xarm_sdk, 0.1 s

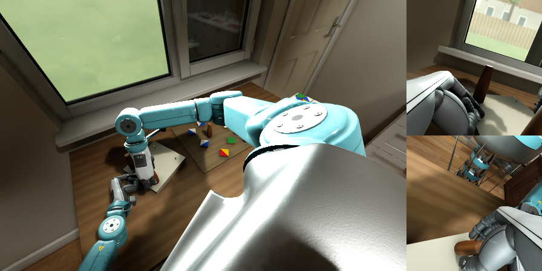R 420 -221 863, 19 -22 -96, -64 71 -29, 35, tips 15 22 124, 21 72 125, 4 71 125. L 502 -198 810, 13 -88 -46, -99 -6 -16, 0, tips 21 -44 80, 19 -40 121, 6 -43 74. Base. Head -57 47. Camera 104 -67 1382, 37 -58 -73, -84 -54 0
right.set_servo_cartesian([419.9, -221.4, 862.5, -163.0, -0.2, -138.2])
right.set_gripper_position(309)
right.move_thumb(14.7, 21.9, 124.0)
right.move_index(20.8, 72.2, 125.1)
right.move_middle(3.7, 71.2, 124.7)
left.set_servo_cartesian([502.1, -198.2, 809.7, -160.9, -61.1, -103.2])
left.set_gripper_position(0)
left.move_thumb(20.9, -44.2, 80.4)
left.move_index(18.7, -39.9, 120.9)
left.move_middle(6.2, -43.3, 74.2)
base.move(0.0, 0.0, 0.0)
head.move(-57.5, 46.6)

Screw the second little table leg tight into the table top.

right.set_servo_cartesian([420.5, -222.1, 862.0, -163.0, -0.2, -109.9])
right.set_gripper_position(215)
right.move_thumb(14.7, 28.9, 124.0)
right.move_index(20.7, 65.2, 125.1)
right.move_middle(3.7, 64.2, 124.7)
left.set_servo_cartesian([497.6, -195.7, 798.6, -161.9, -60.0, -102.5])
left.move_thumb(21.5, -44.7, 80.7)
left.move_index(20.2, -33.7, 117.6)
base.move(-0.1, -0.1, 0.0)
